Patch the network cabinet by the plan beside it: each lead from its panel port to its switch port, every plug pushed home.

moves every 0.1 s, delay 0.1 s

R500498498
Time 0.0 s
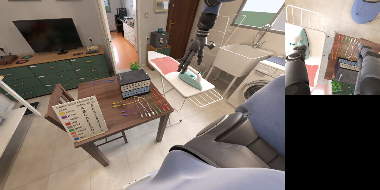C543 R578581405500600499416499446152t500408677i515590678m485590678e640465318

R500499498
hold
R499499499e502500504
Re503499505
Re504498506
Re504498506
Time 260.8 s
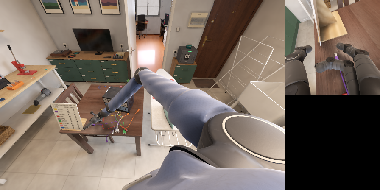C543 R365731388426567501528529592051t500424676i515521678m485475619e502590394

R525476474486510495500t500500499
R530486477481514493500t500501499e535499510
R532492482478517492500t500499500e540512507
R533497486477519492500
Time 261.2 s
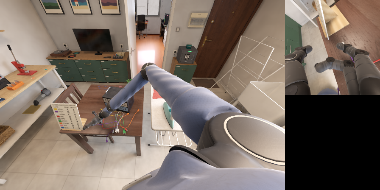C543 R376724379431573498547547575050t500425675i515521678m485475619e516588399

R531497490478519492500t500500501
R530497492479519491500t500501500
R530496495479520490500t500502500
R530497498480521490500
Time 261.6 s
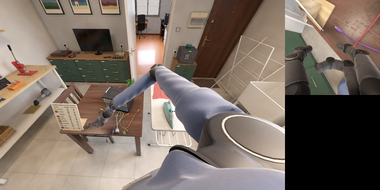C543 R390723376440579493571558541050t500425676i515521678m485475619e528589400

R530498500480521489500
R530498501481521489500t500498500e517498502
R530497502482522489500e516497502
R529497502483522488500t500499500
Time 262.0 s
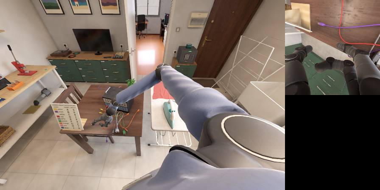C543 R403723376449585488586552500051t500424676i515521678m485475619e537589401

R530497503483522488500t500501500
R529497502484523488500
R530497502485524487500t500502500
R530497502486523487500
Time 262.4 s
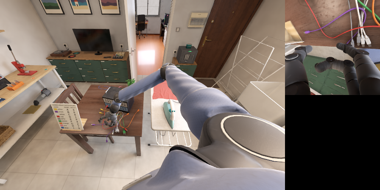C543 R416722378459590483586532460049t500426676i515521678m485475619e544589402

R530497502487523486500t500498500
R530497502488524486500t500498500
R529497502488524486500t500499500e507499500
R530498503489524486500e506496501
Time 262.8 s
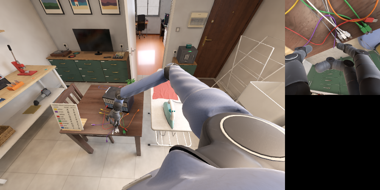C543 R429721379470593479570506428051t500424676i515521678m485475619e550589402

R531498504490524485500t500502500e505495501
R531497505491524485500e503492502
R530496508492525485500
R531497511492525484500t500498500
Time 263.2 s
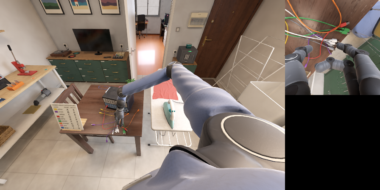C543 R442720382481595475538483409049t500426676i515521678m485475619e553585402

R533498515493525484500
R533498519494524484500t500499500
R532501525496521486500
R530506529497518488500t500502500e500500500
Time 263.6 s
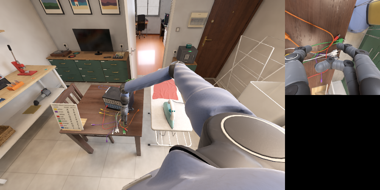C543 R456720390492595471500471404051t500425676i515521678m485475619e557585402

R522514528498511492500e494503500
R511517522499504496500
R503512512t500498500
R501504505
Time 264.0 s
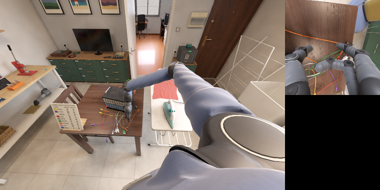C543 R463727400496595469488469406049t500426676i515521678m485475619e555587401

Rt500499500
Rt500501500
hold
Rt500502500
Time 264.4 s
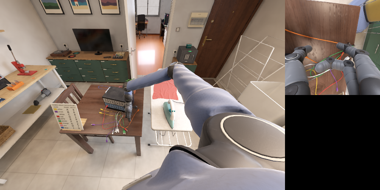C543 R463727400496595469488469406050t500425676i515521678m485475619e555587402

hold
Rt500498500
R499500499t500498500
R499505499t500499500
R499510498
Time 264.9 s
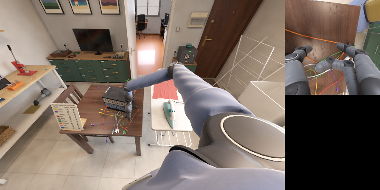C543 R463727400496595470488469406051t500424676i515521678m485475619e555588401

R500511498t500502500
R500508499
R501507499
R500506499t500498500
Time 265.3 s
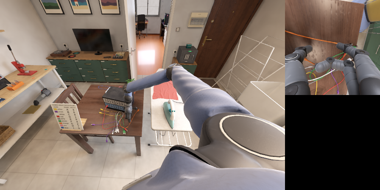C543 R463732400497595469488469406049t500426676i515521678m485475619e553590401

R500507499
R500506499t500499500
hold
R500501498t500500499
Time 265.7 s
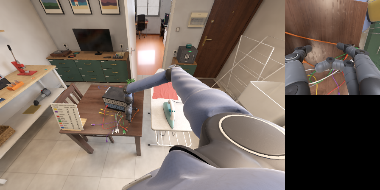C543 R463735400497595470488470405050t500425676i515521678m485475619e553592401

Rt500495497
Rt500492496
Rt500494496
R500501498t500499498
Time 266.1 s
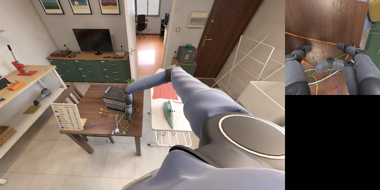C543 R463735400497595470488470405054t500421673i515521678m485475619e553592401

R500501498t500506501
R500501498t500513503
Rt500518504
Rt500519504
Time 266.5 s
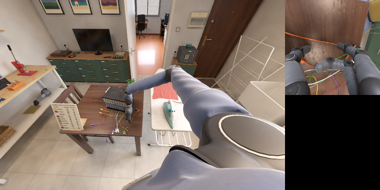C543 R463736400497595470488470405048t500427673i515521678m485475619e552592400

Rt500514502
Rt500505500
R501499496t500493497
R503498494t500488499
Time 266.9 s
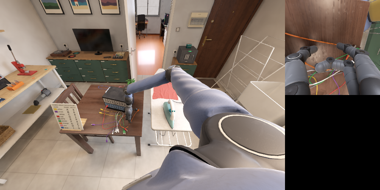C543 R463736400497595470488470405033t500442675i515521678m485475619e553592400

R507498490t500487500
R510498487t500485499
R514500483t500484498
R515501481t500487498
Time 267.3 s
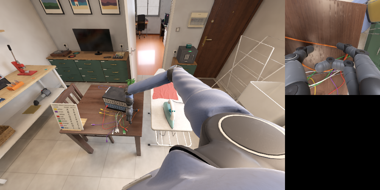C543 R466735396496595470489470405049t500426674i515521678m485475619e558592400

R515501479t500497499e514501498
R515502478t500505501e513501498
R513502477t500510503
R512501476t500518505
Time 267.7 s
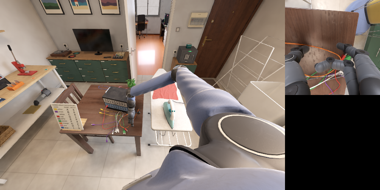C543 R472736388496596471489471405056t500419672i515521678m485475619e564592400

R510501475t500523505
R509501474t500522504
R507501475t500512502
R506500475t500497498
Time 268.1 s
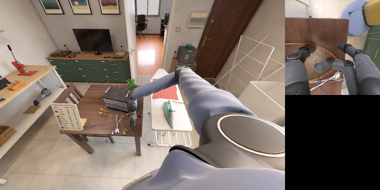C543 R476736379496596471488471405033t500442678i515521678m485475619e569593398

R504500477t500489496
R503500480
R502500486t500490496
R501499491t500489495e500499500
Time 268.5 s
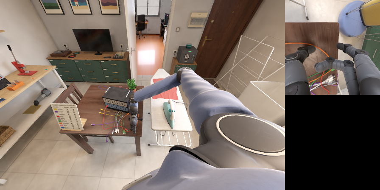C543 R477736370496595470488470405042t500433674i515521678m485475619e571594398

R500494497t500488496
R499486503t500493499
R499476505t500501503
R499471504t500505505
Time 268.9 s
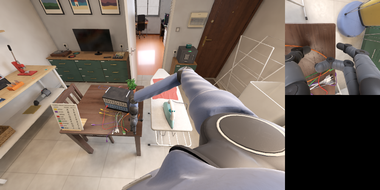C543 R477733370496595470488470405053t500422670i515521678m485475619e572591398

R499480501t500505504
hold
hold
R499499499t500501500
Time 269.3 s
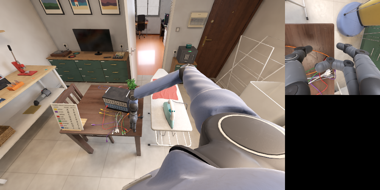C543 R477726371496595470488469406048t500427675i515521678m485475619e573589399

Rt500502500i500496500
Rt500514503
Rt500519503i500496500
Rt500517503
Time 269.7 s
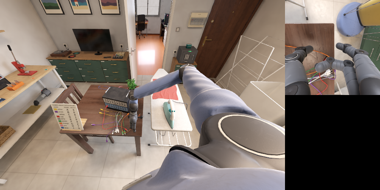C543 R477726371496595469488469406039t500434676i515518678m485475619e573589399

Rt500510501
Rt500506500
Rt500504499
Rt500504499
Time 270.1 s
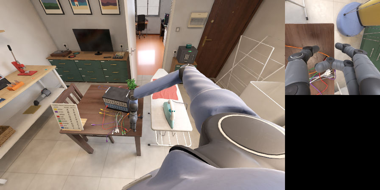C543 R477726371496595469488469406024t500449678i515517678m485475619e573589399

Rt500504499
Rt500505499
Rt500505499
Rt500504499
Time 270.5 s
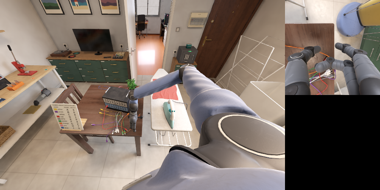C543 R477726371496595469488469406019t500454677i515517678m485475619e573589399

Rt500504498
R500496500501500500500t500504498
R501485506504497498500t500504498
R501476514508494495500t500504498
